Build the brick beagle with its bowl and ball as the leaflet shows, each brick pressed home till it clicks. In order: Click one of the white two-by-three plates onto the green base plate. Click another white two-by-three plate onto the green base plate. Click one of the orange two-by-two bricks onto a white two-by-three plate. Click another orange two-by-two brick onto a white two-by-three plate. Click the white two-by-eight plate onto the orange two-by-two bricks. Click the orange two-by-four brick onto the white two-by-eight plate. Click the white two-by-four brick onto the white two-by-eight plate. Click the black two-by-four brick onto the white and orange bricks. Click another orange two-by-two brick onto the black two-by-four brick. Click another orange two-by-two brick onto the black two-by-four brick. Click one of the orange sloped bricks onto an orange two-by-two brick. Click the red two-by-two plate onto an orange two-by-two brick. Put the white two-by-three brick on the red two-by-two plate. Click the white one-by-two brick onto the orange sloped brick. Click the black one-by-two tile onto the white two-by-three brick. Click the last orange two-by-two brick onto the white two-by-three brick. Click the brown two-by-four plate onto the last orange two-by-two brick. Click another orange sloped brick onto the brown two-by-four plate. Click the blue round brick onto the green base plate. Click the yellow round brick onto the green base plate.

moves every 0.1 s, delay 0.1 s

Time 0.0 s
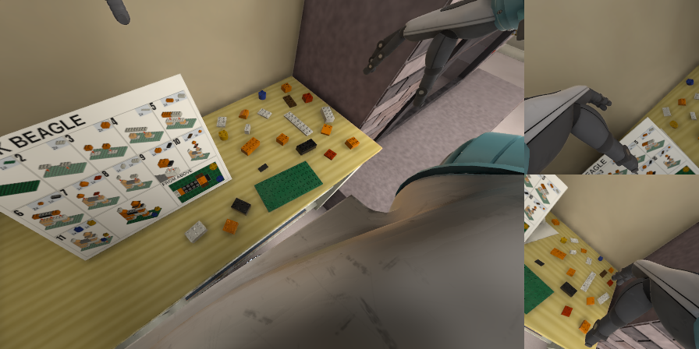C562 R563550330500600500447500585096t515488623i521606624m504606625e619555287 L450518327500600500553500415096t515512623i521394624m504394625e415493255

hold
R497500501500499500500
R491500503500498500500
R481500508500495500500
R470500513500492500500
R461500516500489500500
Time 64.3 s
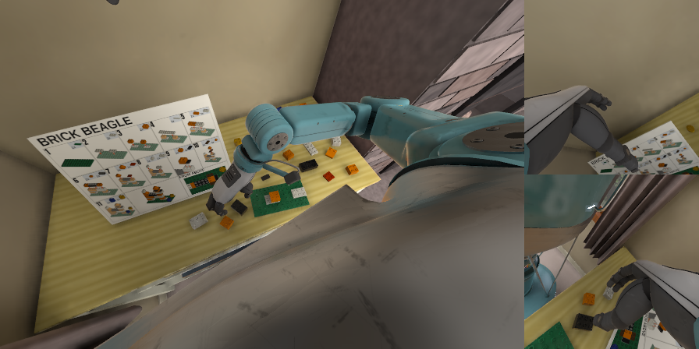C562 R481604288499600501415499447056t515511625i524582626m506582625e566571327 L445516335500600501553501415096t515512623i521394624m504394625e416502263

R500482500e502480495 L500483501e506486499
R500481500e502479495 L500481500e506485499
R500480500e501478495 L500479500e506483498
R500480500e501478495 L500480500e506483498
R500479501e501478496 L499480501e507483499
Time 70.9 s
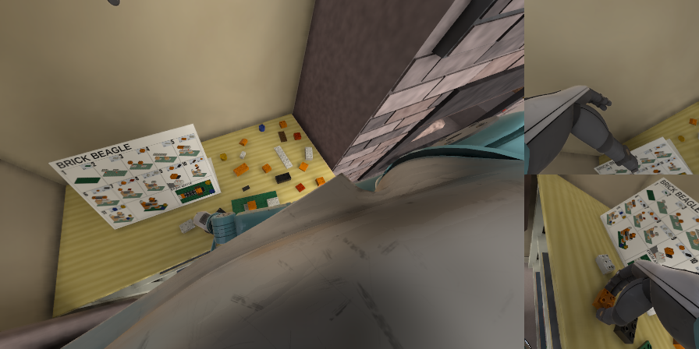C562 R450665283500600500414500551032t515522625i524568626m506569625e542604283 L440519344500600500553500415096t515512623i521394624m504394625e420510270

Rt500501500i500499500m500495500
Rt500506499i499496499m500498499
Rt501517495i499492497m500494497
Rt502528491i498487496m500490495
R500499500t503530490i498485495m499488495
R500494500m499487495
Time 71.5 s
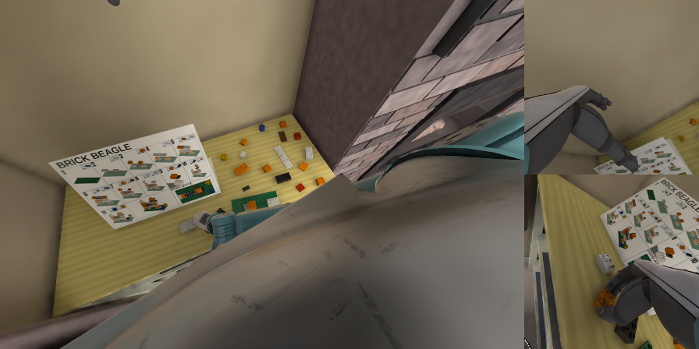C562 R450665283500600500414500551026t515525624i524566625m507566625e542604283 L440519344500600500553500415096t515512623i521394624m504394625e420510270

R501488501
R508481504500503500500
R517476507500506500500
R532478513500510500500
R544484520500514500500e539499503
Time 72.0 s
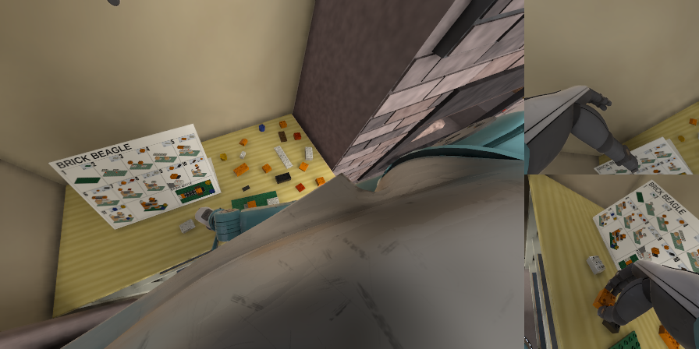C562 R455656286499600500417500556026t515525624i524566625m506566625e547604284 L440519344500600500553500415096t515512623i521394624m504394625e420510270

R552490523500517500500e544496502
R554493523500518499500e545494499
R555495523500518499500e544491497
R555497524500518500500e544488497
R555498524501519500500e542485498
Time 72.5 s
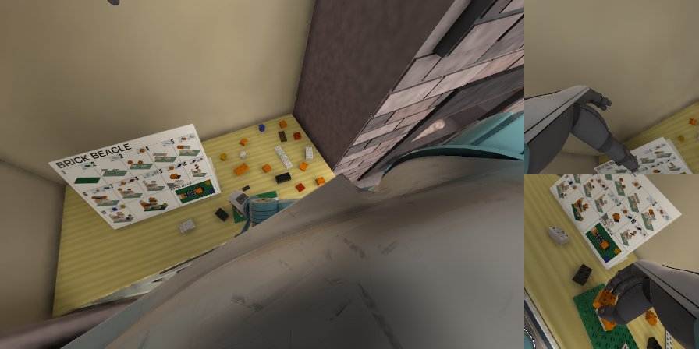C562 R483651298499600499439500579026t515525624i524566625m506566625e570601284 L440519344500600500553500415096t515512623i521394624m504394625e420510271

R554500524501518499500
R551503522500517499500
R546506520500515499500
R537508516500512500500
R528510512500510500500
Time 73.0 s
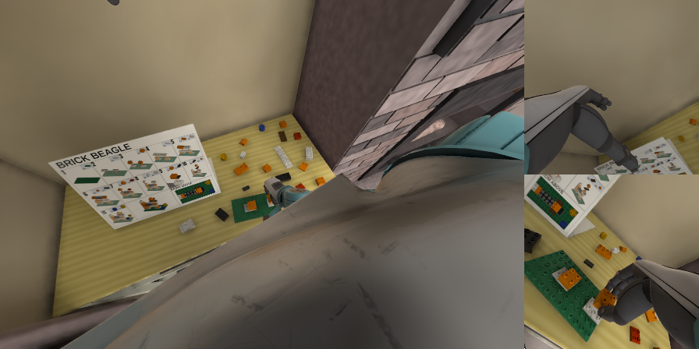C562 R510652310499600500465500594026t515525624i524566625m506566625e590592283 L440519344500600500553500415096t515512623i521394624m504394625e420510270

R517513507e506495500
R507514503501502499500e500500501
R501510501
R499505500500500500500
hold
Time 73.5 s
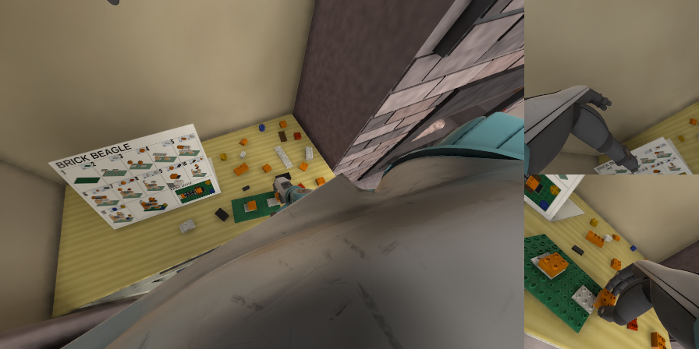C562 R516658312500600500472500596026t515525624i524566625m506566625e594589283 L440519344500600500553500415096t515512623i521394624m504394625e420510270

R500501500
hold
hold
hold
R499495499
R497490498500501500500
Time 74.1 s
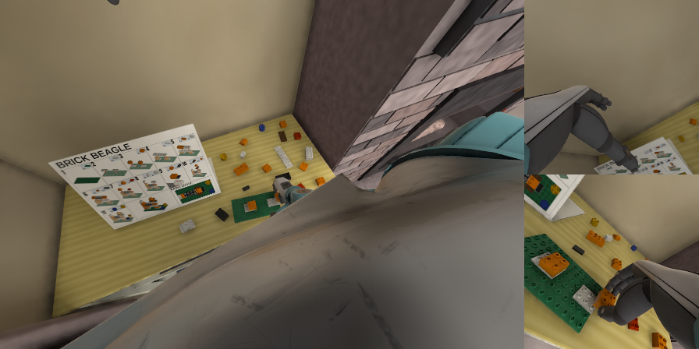C562 R516658312500600500472500596026t515525624i524566625m506566625e594589283 L440519344500600500553500415096t515512623i521394624m504394625e420510270

R492490495500503500500
R487493492500504500500
R490502494
R496510498
R500510500
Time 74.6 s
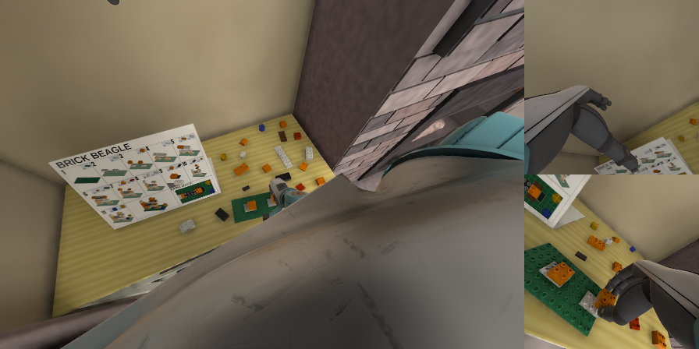C562 R512656310500600500476500597026t515525624i524566625m506566625e591592280 L440519344500600500553500415096t515512623i521394624m504394625e420510271

R500505500
R500502500
R500501500
hold
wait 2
R500504499500502500500
